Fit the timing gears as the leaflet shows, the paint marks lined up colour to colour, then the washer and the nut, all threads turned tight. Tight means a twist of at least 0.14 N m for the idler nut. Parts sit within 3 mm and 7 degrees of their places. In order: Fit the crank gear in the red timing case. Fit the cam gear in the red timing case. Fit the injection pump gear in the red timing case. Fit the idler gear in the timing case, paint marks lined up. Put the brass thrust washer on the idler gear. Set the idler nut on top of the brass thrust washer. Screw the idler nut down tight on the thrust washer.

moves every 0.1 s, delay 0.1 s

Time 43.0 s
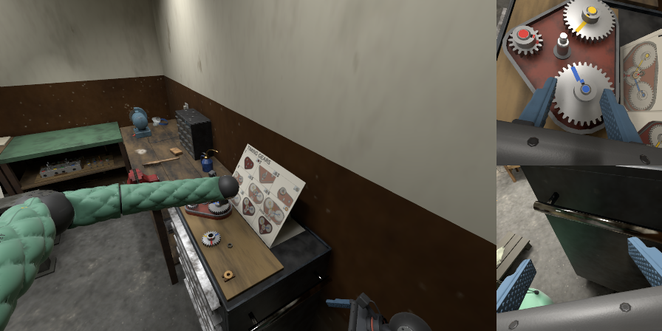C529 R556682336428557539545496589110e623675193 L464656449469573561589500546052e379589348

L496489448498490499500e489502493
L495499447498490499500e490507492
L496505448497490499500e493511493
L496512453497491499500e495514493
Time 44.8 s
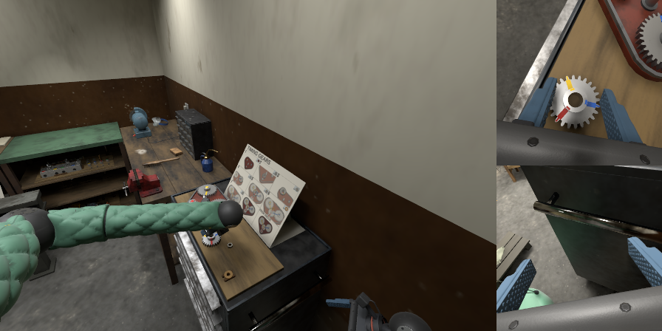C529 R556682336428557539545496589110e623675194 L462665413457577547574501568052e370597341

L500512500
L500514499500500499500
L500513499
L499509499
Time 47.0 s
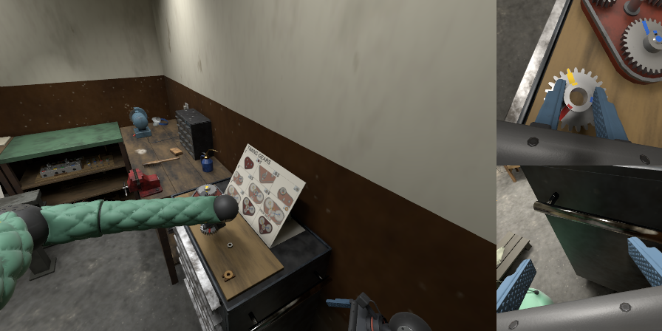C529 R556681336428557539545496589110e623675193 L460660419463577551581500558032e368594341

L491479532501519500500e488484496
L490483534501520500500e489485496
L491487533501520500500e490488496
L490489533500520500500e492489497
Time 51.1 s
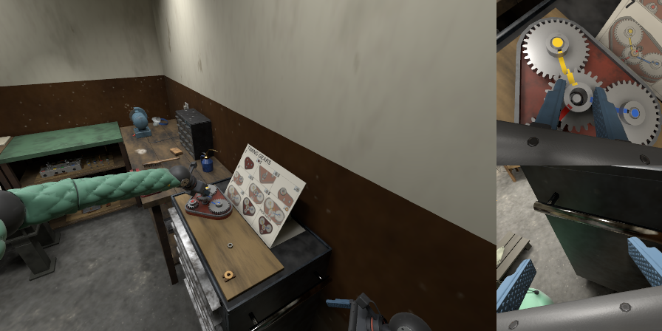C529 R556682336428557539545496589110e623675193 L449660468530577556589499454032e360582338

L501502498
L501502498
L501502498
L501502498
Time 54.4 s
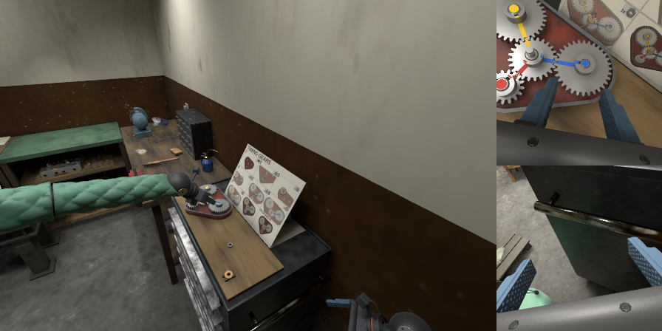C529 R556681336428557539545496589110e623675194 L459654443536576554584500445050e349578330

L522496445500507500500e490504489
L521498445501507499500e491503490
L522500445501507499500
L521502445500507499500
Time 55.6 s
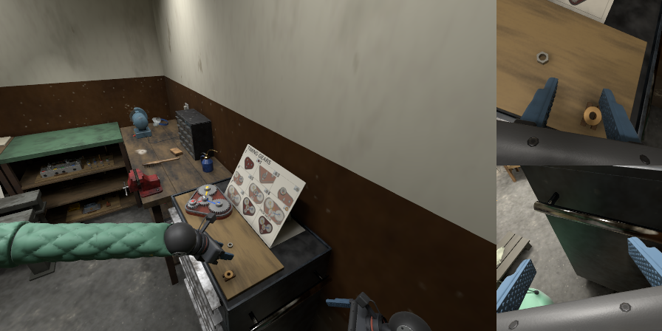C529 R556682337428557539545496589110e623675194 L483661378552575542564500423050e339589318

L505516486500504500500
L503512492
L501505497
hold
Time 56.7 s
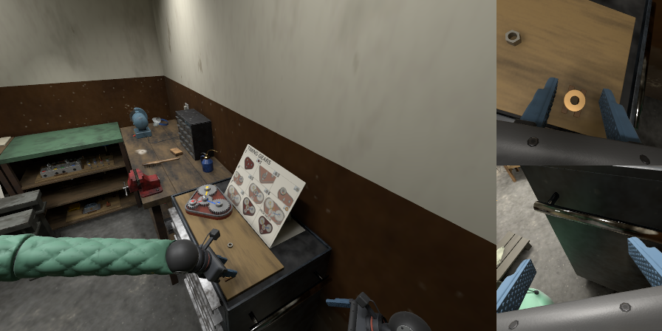C529 R556682337428557539545496589110e623675194 L485668372553575540560500420050e340592317

hold
hold
L501500499501501500495
L501503499
L500507499
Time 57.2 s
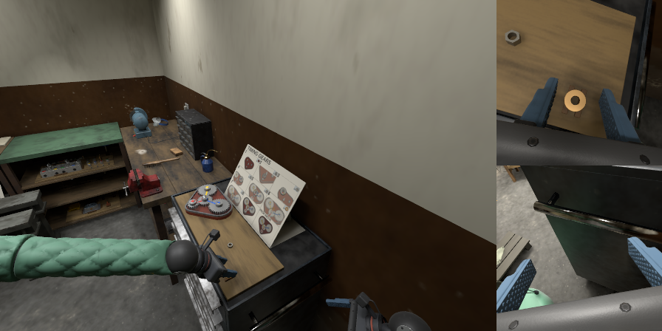C529 R556682337428557539545496589110e623675194 L485668373554574540559500420046e340592317

L500510498
L501510498
L501509498
L501505499e502501503
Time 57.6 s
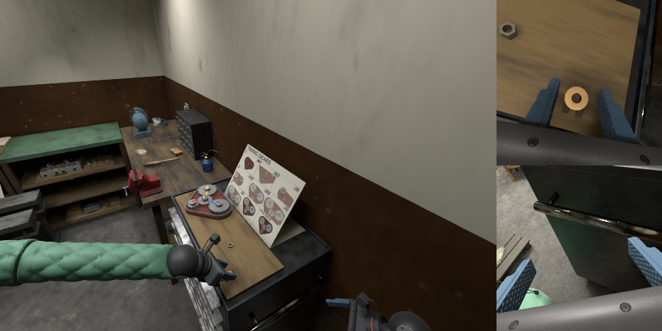C529 R556682337428557539545496589110e623675194 L485673372554574540559500419045e340595316

L500504499e503499504
hold
hold
L501498499
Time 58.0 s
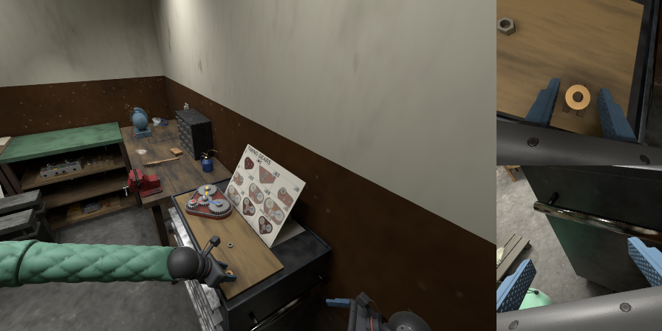C529 R556682337428557539545496589110e623675194 L485675372554574540559500419045e341595317

L501498499500500500460
L501498499500500500460
L500499499500500500460
L500499499500500500463
hold
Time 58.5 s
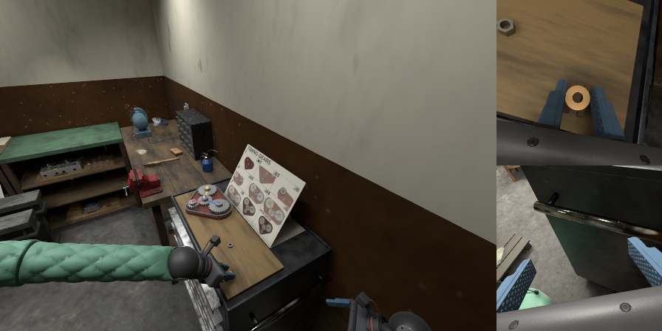C529 R556682337428557539545496589110e623675194 L485674372554574540559500419029e341595317

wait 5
L500493500
L499485502
L497476509
L493470517
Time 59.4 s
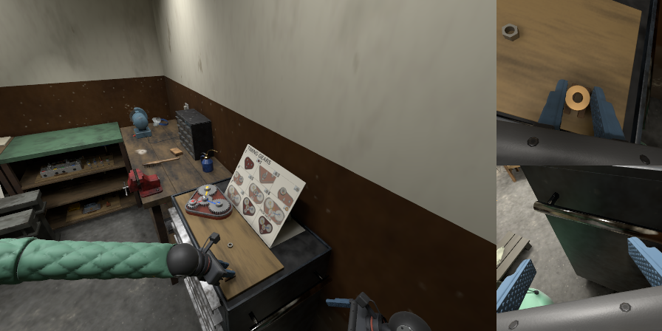C529 R556682337428557539545496589110e623675194 L485671373554574540559500420029e340594317

L489469530e498472508
L485470541e500469510
L483476547e503472511
L481481549e505476511
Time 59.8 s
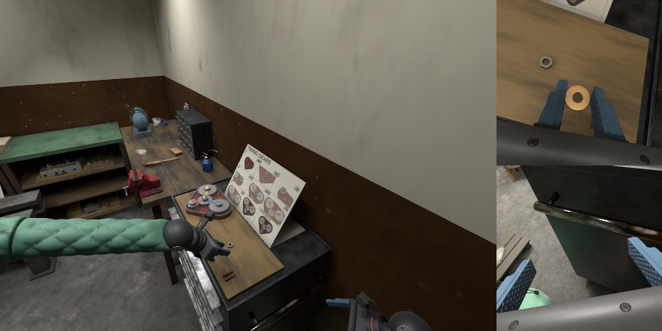C529 R556682337428557539545496589110e623675194 L480659387554574540559500419029e339583319

L480485551e507480512
L481487550e509483513
L481489550e510484514
L480491551
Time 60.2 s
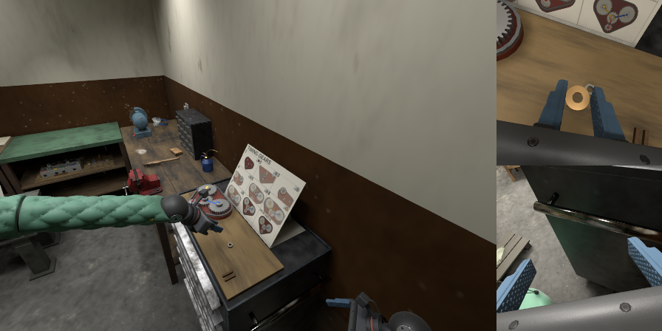C529 R556682337428557539545496589110e623675194 L472654408554574539559500419029e340575322

L481494551
L481495552
L480497552e518503517
L480498552e519507517
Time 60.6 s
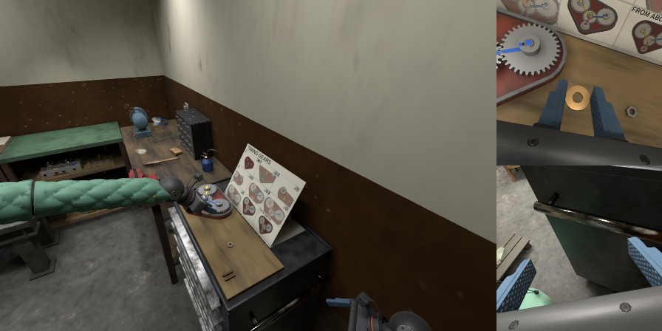C529 R556681337428557539545496589110e623675194 L464652430554574539559500419029e344571327

L480500552e521510518
L481503550
L482502549
L484505543
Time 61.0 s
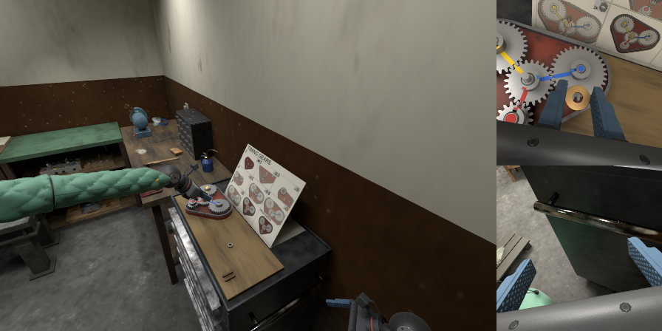C529 R556682336428557539545496589110e623675193 L455653452554574539559500419029e351574333

L486508535
L490508527
L494507516
L497506508
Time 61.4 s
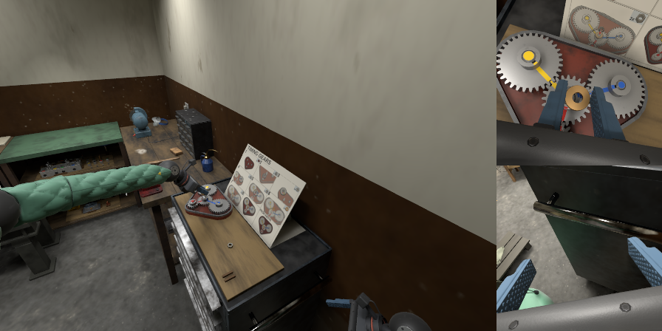C529 R556682336428557539545496589110e623675193 L450657466554574539559500419029e359580337

L499503502
hold
hold
hold
hold
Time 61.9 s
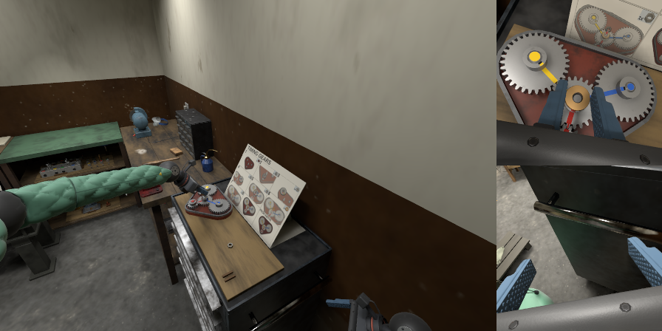C529 R556682336428557539545496589110e623675193 L449658467554574540559500419029e360582338

hold
hold
L501497498
hold
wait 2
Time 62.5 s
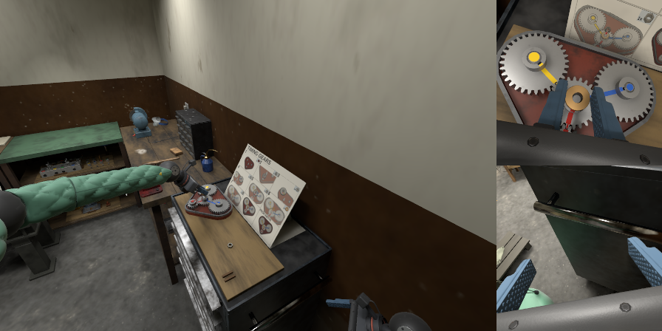C529 R556682336428557539545496589110e623675193 L450658467554574540559500419029e360582338

L501499499
L501500499
L502501499
L501502498
L501502498
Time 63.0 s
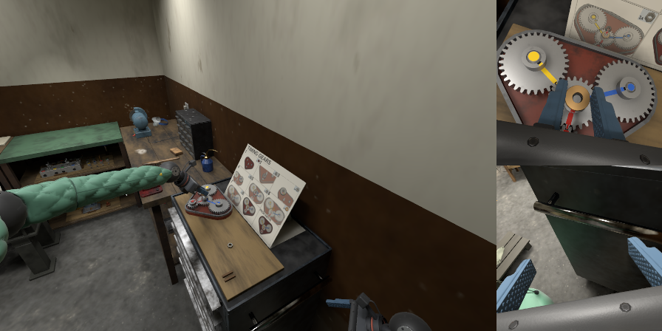C529 R556682336428557539545496589110e623675193 L450659467554574540559500419029e361583338

L501502498
L501502499
L501503499
L500503499
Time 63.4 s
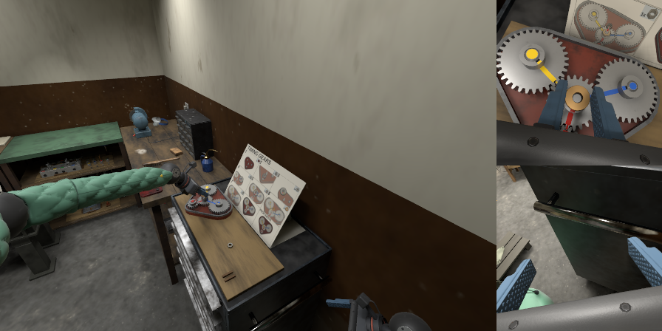C529 R556682336428557539545496589110e623675193 L450661467554574540559500419029e361583338

L501503498
L500503498
L501503499
L500503499
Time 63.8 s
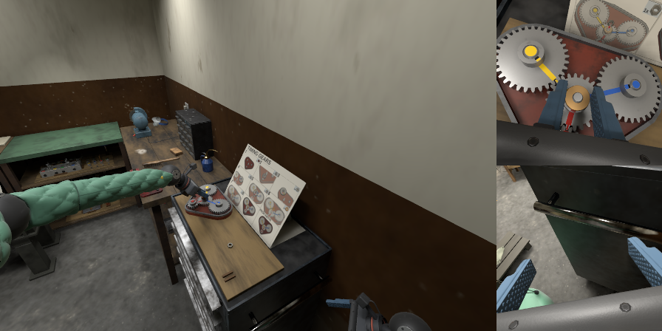C529 R556682336428557539545496589110e623675193 L450663467554574540559500419029e361584338

L501502499
hold
L501500498
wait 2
L500500499500500500515
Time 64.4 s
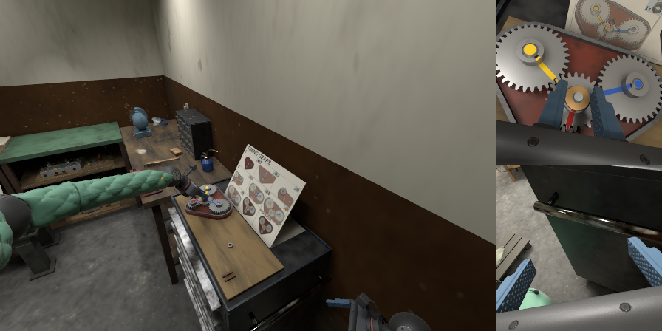C529 R556682336428557539545496589110e623675193 L450664467554574540559500419029e362585339

L500499499
hold
hold
hold
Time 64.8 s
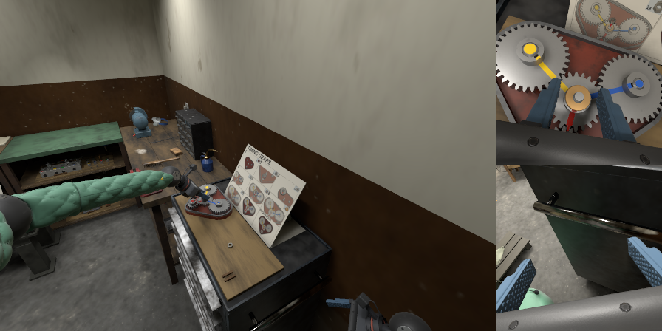C529 R556682336428557539545496589110e623675193 L450664467554574540559500419044e362586338

hold
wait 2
L501493497500500500495
L503487495500500501500
L507480487498498503500e500482504
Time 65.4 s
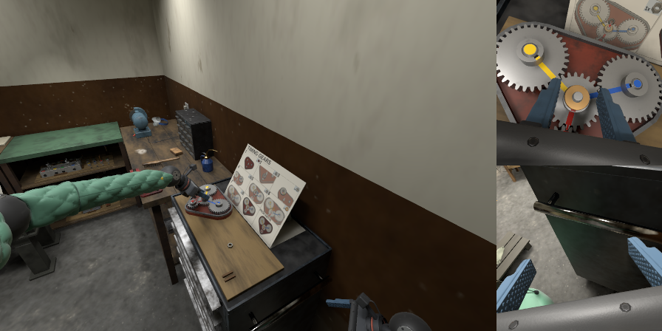C529 R556682336428557539545496589110e623675193 L450663467554574540559500420042e362585338

L512478478496497505500e499472505
L518477467494495507500
L522483458492494509500
L525488453491494511500
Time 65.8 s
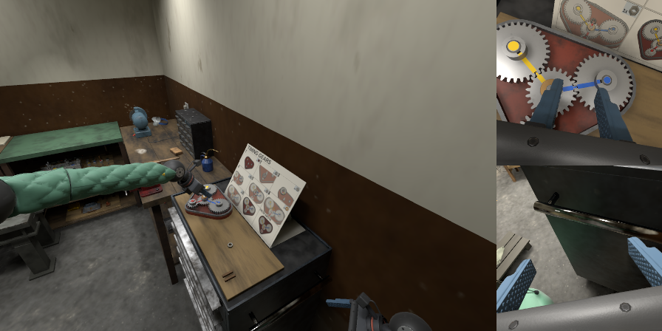C529 R556681336428557539545496589110e623675193 L455655457546580538564500423039e359573338

L526493451490493511500
L527498450489493511500
L527500449489493511500e517481513
L526504450489493511500e520485514
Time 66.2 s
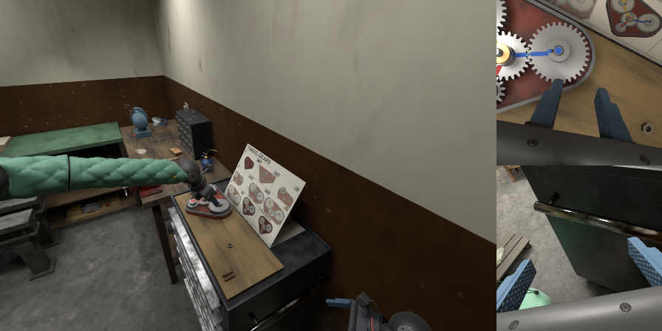C529 R556681336428557539545496589110e623675194 L465653438530591530571500429039e359561341

L526507450488493510500e525490517
L526512449487493510500
L525514451487493510500
L522520457488493510500
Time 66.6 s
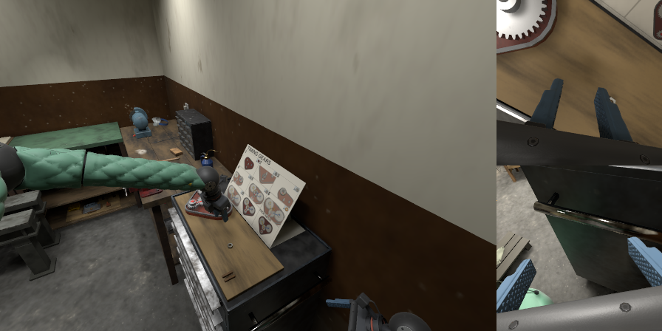C529 R556682336428557539545496589110e623675193 L475657418514597517578500437039e367556345

L519522463489493508500
L514524472491495506500e527510515
L508523481492496505500
L503518490495497504500
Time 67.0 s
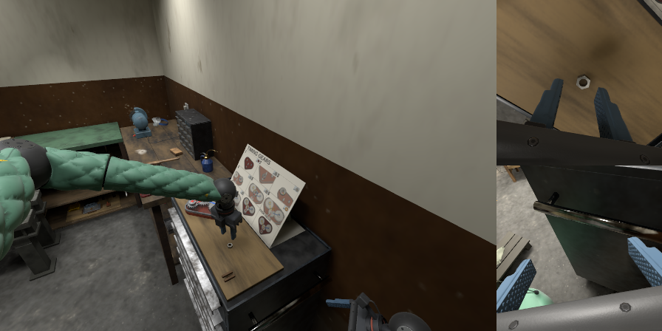C529 R556682336428557539545496589110e622675193 L482667405503600504583500444039e376558351

L501512495497498502500
L499504498
hold
L499499499
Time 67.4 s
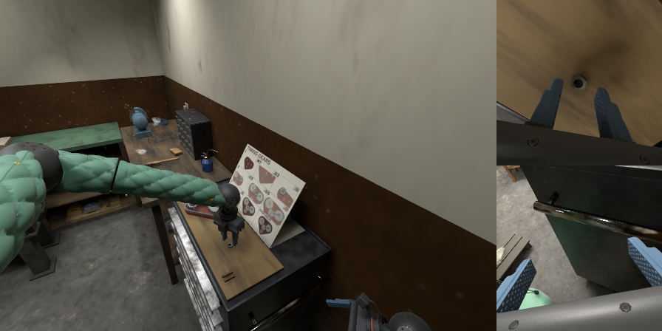C529 R556682336428557539545496589110e622675193 L483671403500600500584500446039e380561353

hold
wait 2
L499499499
L498499499
hold
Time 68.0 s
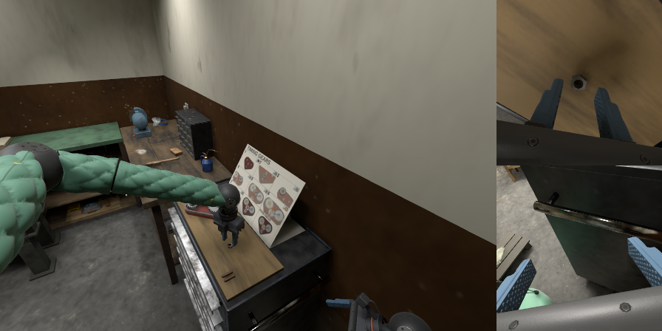C529 R556682336428557539545496589110e622675193 L482672403500600500584500446039e380561353

hold
hold
L499502499500500500496
L500506499500499500500
L500510499
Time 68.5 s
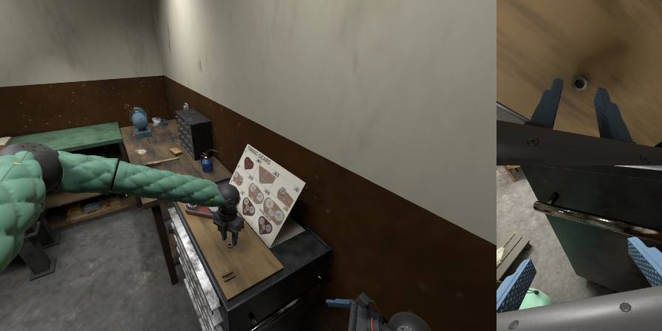C529 R556682336428557539545496589110e623675193 L482672403500600500584500446039e380561353

L500513499
L499511499
L499507499
L499502499500500500500
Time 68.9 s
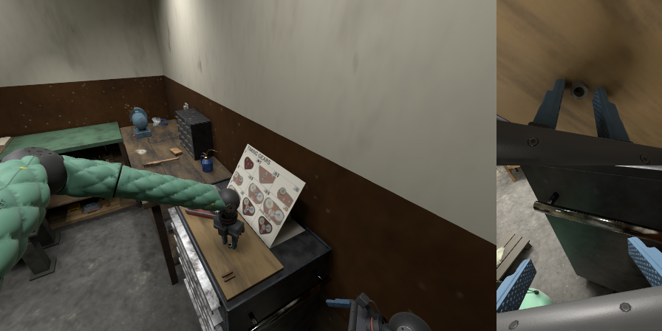C529 R556682336428557539545496589110e622675193 L482677403500600500585500447035e381564353

hold
hold
L500498498500500500465
hold
hold
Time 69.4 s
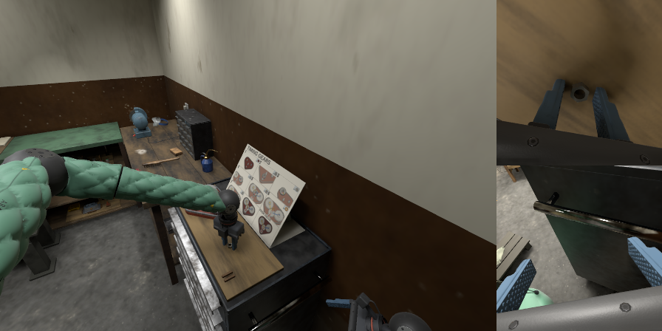C529 R556682336428557539545496589110e622675193 L482678403500600500585500447035e381565354

L499499499
hold
hold
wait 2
L499492500
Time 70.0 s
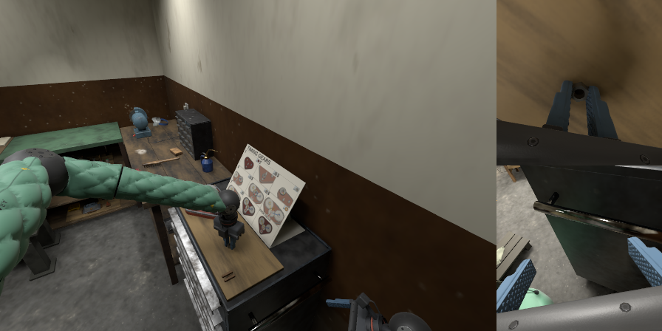C529 R556682336428557539545496589110e622675193 L482678403500600500585500447018e381565354

L498484501
L495473507500497500500
L491466514500494500500e497485499
L485463525500488500500e496485499
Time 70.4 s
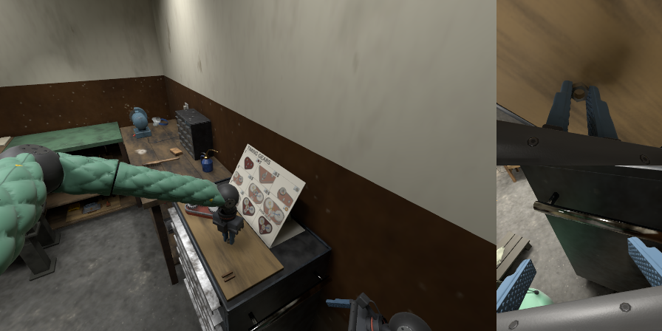C529 R556682336428557539545496589110e622675193 L481671405500600500586500449018e380562353

L480466534500483500500e500488500
L477472540500480500500
L476479542500480500500
L475483543500480500500
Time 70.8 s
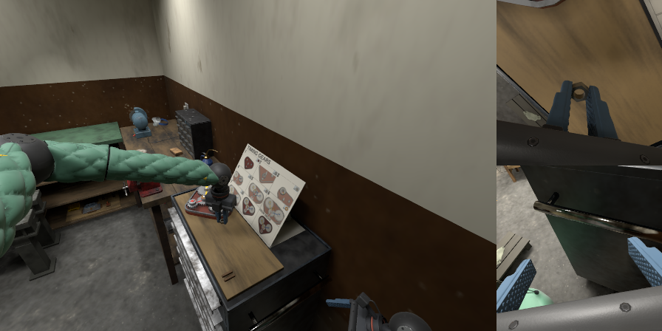C529 R556681336428557539545496589110e623675194 L472657422500600499597500474018e378555352

L476488541500480500500
L476491542501479500500
L477494541501480501500
L476496540501480501500e518507509
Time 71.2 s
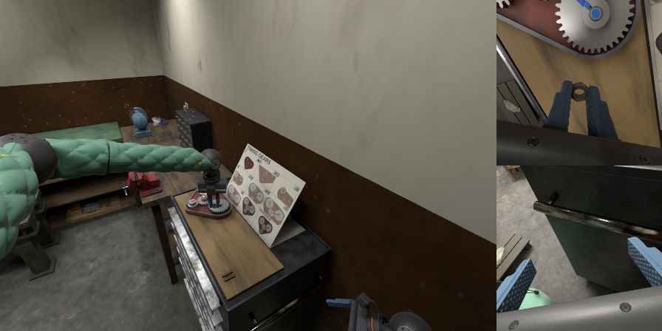C529 R556681336428557539545496589110e623675193 L464654438501600499600499500018e379556352

L477498538501480500500e519509510
L477501538501480500500e522511510
L479504536500480500500
L480504533500481500500
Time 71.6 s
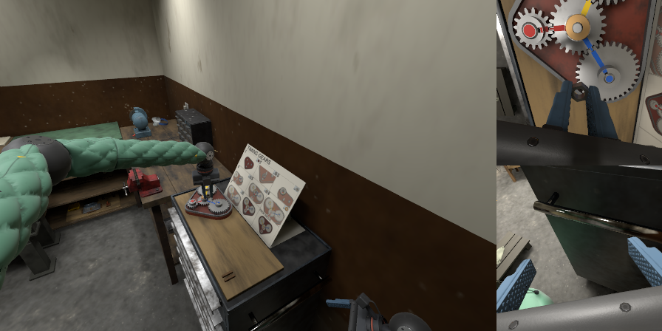C529 R556682336428557539545496589110e623675193 L455655454500600499596500527018e384558355

L483506527501482501500
L488507519501485501500
L492507512501488500500
L495506506501492500500
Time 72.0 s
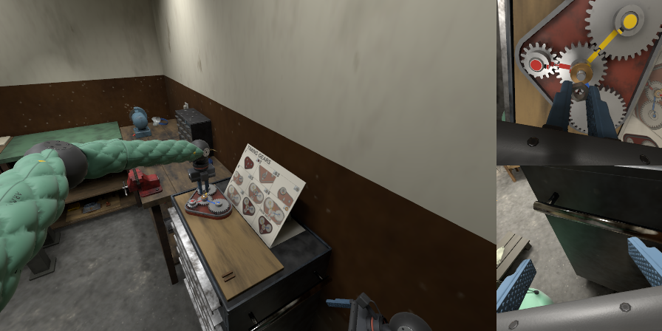C529 R556681336428557539545496589110e623675193 L448658465500600499586500551018e392563357

L496504502501493500500
L499502499500486500500
L499500499500476500500
L500498499500468500500
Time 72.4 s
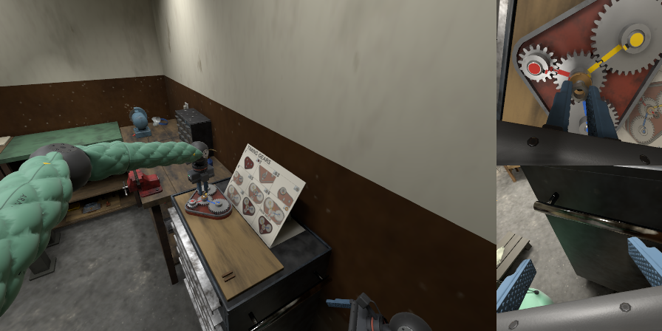C529 R556681336428557539545496589110e623675193 L448660466501600500577500564018e392564358

L499498499500464500500
L500498498500465500500
L500498498500470500500
L500498498500482500500
